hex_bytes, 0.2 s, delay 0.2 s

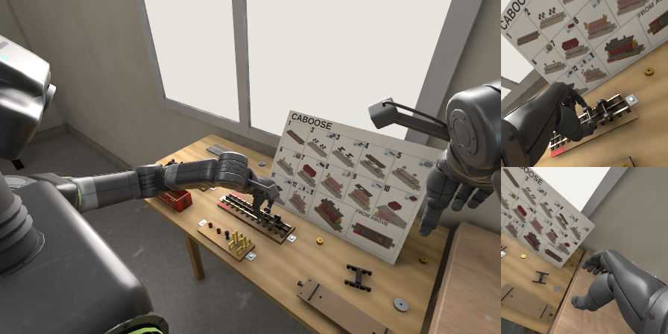R 265 289 286, 0 100 0, 64 0 77, 62, tips 15 9 124, 21 85 126, 4 86 125, -12 86 122, -28 88 109. L 23 530 553, 1 100 1, -61 1 -79, 22, tips 15 -21 124, 16 -70 125, 7 -45 62, -10 -43 56, -22 -42 51. Base. Camera 586, -2 56 82, 100 3 0

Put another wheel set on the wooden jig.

8008008008008008005BB8008008008008008008008008008008008008008008007FD804814800800800EE6800800800800800800800800800800800800800800800800800800
